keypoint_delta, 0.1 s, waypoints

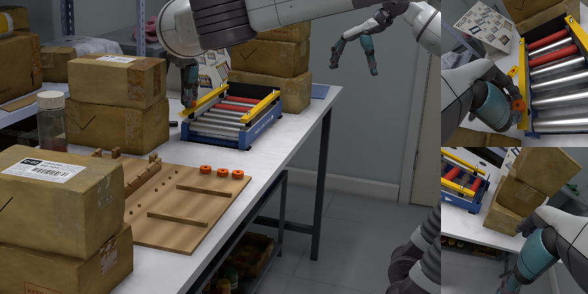R 447 450 2032, 0 100 0, -80 0 60, 119, tips 21 -14 152, 30 130 154, 6 130 155. L -78 502 1772, 0 100 2, -1 2 -100, 11, tips 21 -40 152, 35 -79 156, 8 -63 153. Base. Camera 617, 1 34 94, 100 -3 0

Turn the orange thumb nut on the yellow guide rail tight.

R500499499501501501500500500t500500500i500500500m500500500 L500500499500500496501500505t500502500i500499500m500499500 B500500500
